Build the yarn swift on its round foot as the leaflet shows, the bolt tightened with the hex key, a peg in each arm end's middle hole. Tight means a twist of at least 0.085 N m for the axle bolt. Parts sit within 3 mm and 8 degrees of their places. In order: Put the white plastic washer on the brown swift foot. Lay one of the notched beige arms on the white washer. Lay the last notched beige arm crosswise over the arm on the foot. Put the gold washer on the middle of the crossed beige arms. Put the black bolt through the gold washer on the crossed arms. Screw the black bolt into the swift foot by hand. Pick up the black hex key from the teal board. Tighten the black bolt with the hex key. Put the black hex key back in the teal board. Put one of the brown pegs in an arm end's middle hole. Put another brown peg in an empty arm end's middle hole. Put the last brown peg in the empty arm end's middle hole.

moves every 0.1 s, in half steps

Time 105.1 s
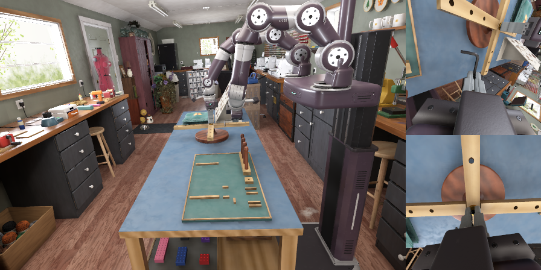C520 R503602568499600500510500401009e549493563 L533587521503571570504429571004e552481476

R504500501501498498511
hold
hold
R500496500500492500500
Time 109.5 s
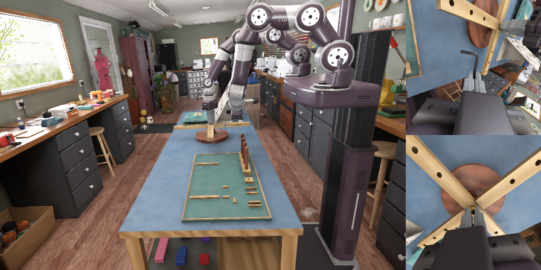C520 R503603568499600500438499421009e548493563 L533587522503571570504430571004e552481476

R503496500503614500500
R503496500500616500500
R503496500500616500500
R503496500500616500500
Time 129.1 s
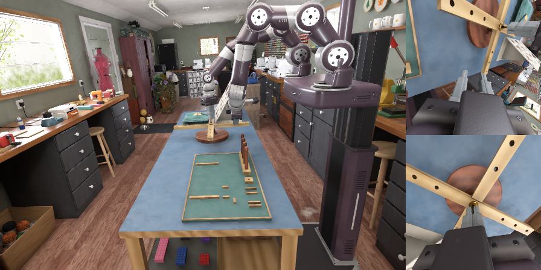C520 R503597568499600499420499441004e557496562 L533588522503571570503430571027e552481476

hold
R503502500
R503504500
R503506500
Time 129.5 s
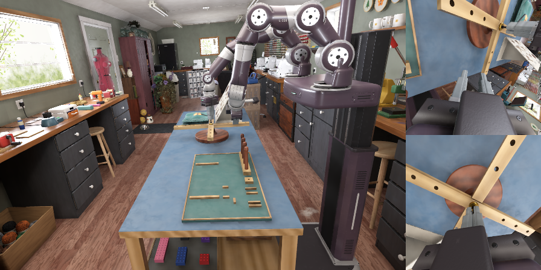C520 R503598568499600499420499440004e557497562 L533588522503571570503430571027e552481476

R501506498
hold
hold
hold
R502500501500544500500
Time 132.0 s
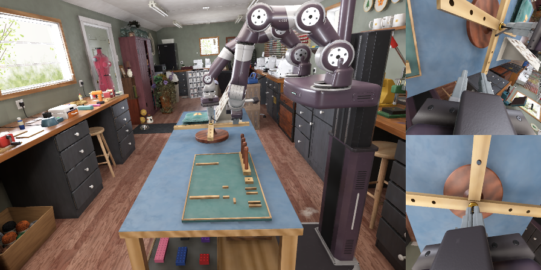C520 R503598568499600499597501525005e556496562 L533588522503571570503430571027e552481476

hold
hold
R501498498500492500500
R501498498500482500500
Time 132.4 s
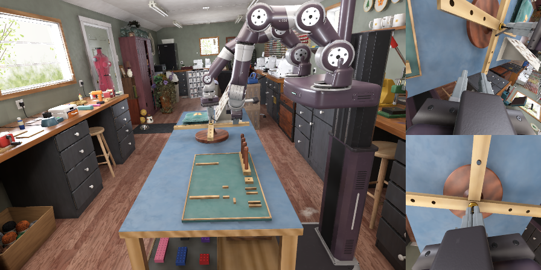C520 R503598568499600499596501527005e556496563 L533588522503571570503430571027e552481476

R503498497500478500500
R503496497502476501500
R503490497500478500500
R504482495497482500500
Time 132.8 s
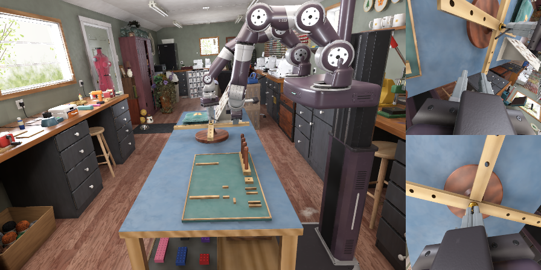C520 R503598568499600500591501542004e556495562 L533588522503571570503430571027e552481476

R508468484492480504500
R515456466481470507500
R527456437463450516500e537466505
R540466411448432524500e544480513
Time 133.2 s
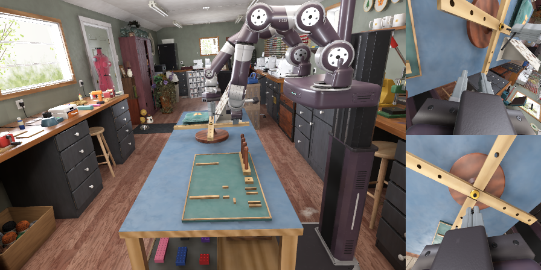C520 R505591561495599486578513561004e561489563 L533588521503571570503429571027e552482476

R548480399440422531500
R547490401441424534500
R537500419450438531500
R526508438460456526500
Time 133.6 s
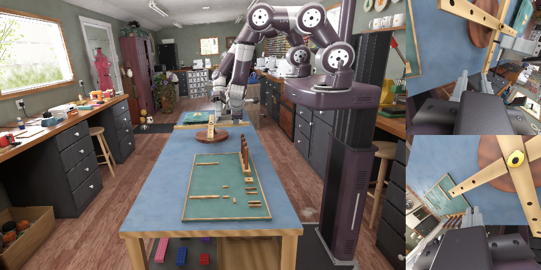C520 R515589542492584447534552578004e567491564 L533587522503571570503430571027e553482475

R524510447465464523500e485536508
R525512445469466521500
R519512430477476515500
R511510418487486510500
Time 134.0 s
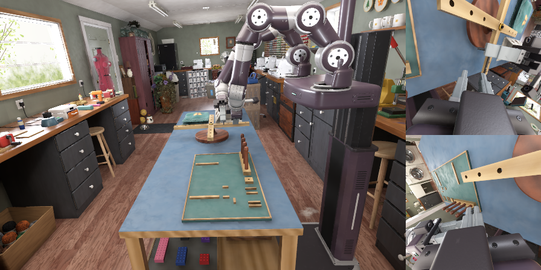C520 R519591530496571429508571570004e564497564 L533588522503571570503430571027e553482476

R505494429
R503478450
R502480476
hold
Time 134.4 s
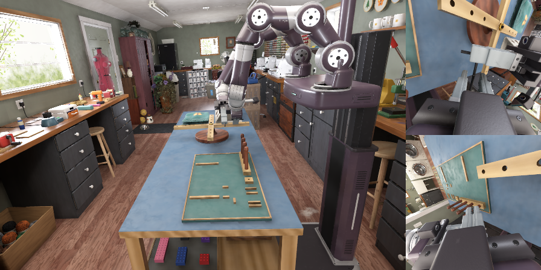C520 R519589519496569428504572569004e564496559 L533587521503571570503429571027e553482476

hold
hold
hold
L504498498502500501472
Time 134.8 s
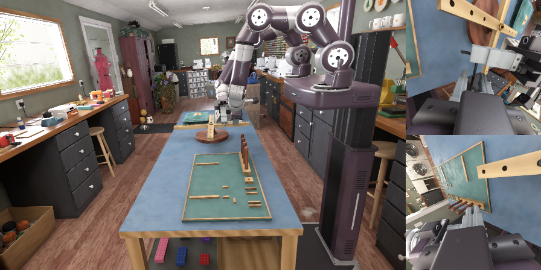C520 R519589519496569427505573569004e564496559 L533588522503571570503430571027e553482476

hold
hold
hold
hold
hold
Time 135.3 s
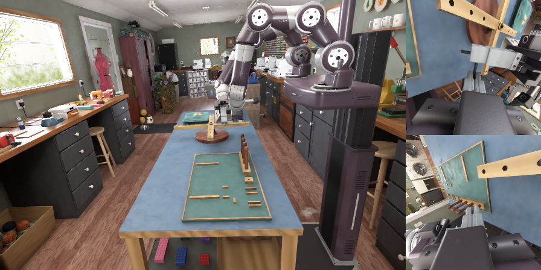C520 R519589519496569427505573569004e564496559 L533588521503571571504429570004e553482475

R503498500500500500528
hold
hold
hold
R500494503 L501494496
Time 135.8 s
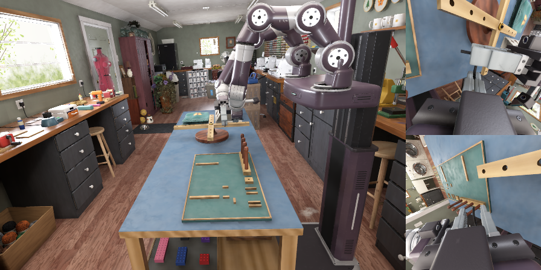C520 R519589519497569427505573569032e564496559 L533588521503571571504429570004e553482475

R502480517 L498482477499500502500
R507466526504500501500 L490470453495502509500
R524456509520498504500 L469470422487512528500
R541454482536496510500 L452476395477522546500
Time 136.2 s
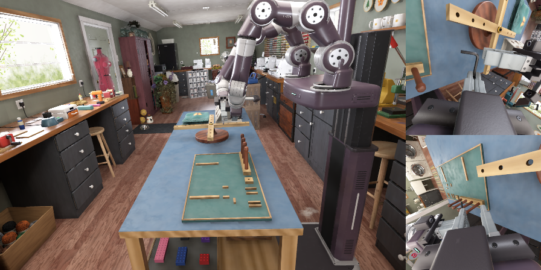C520 R520584523496573431504569572032e568489559 L530583512499573568512433573004e555476469

R553468446549494513500 L442484379469528552500
R558486421557494519500 L441490375463530550500
R556508411559496526500 L438494375460532545500
R552522416554498532500 L436496376458534538500
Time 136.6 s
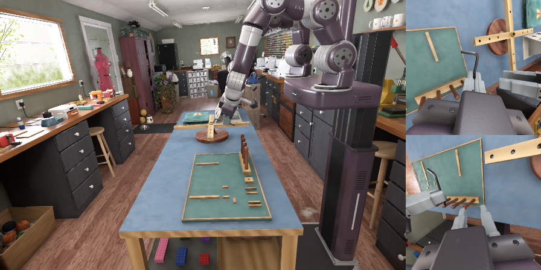C520 R532581508486592463495536593032e581474543 L518581487484584551548461579004e559471459

R544538422547498537500 L435498375456538531500
R536546431539496541500e473490352 L439504376454540524500e497498482
R528546445530496536500 L439518376455544517500
R523532470524500528500 L445534379456546512500
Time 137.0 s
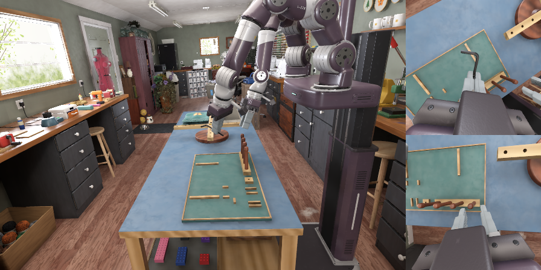C520 R539590494462592490488505599032e579472516 L505582461480593530573494568004e557472451

R512514486 L453552388456550505500
R506502499503500505500 L456566400457550501500
L459584409463548495500
R500500503e502500501 L464594415465548492500e444596477
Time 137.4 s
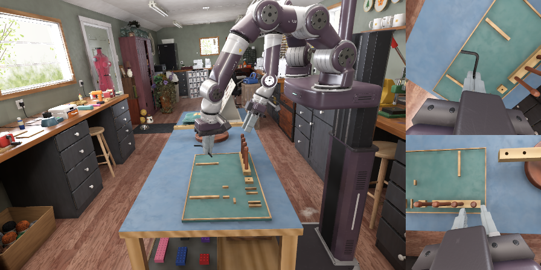C520 R541592492456590495488500599032e581474511 L496596440488599509593508537004e547486445

Re500502503 L469596419471548488500
L472590427473544488500
L481572442479534490500
L487548460485524493500
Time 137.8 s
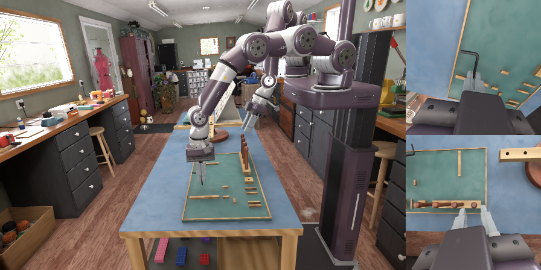C520 R541592492456590495488500599032e581475511 L490614424498600494600503507004e539508441

L494522479491514495500
hold
hold
hold
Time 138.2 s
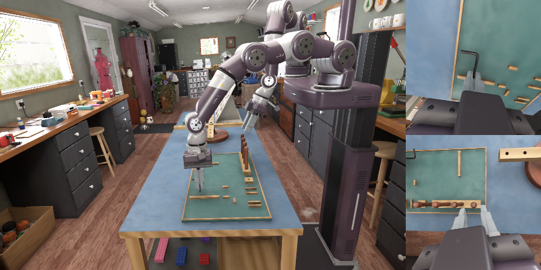C520 R541592492456590495488500599032e581475511 L489617421500600491600501500004e538513441

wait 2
R502498504 L500498503
hold
L502496504
hold
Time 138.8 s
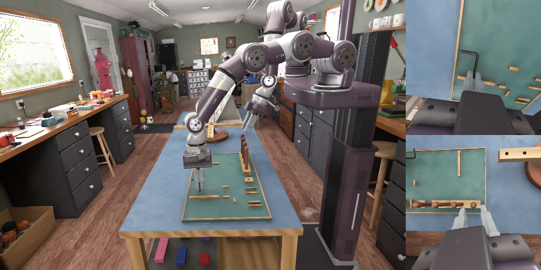C520 R541592492456590495488500599032e581475512 L489618422500600491600500500004e538513441

hold
R492522501498500499500 L503514503497500500500
R480548499497500500500 L503530503497498500500
R470566498497500500500 L503532503497498500500
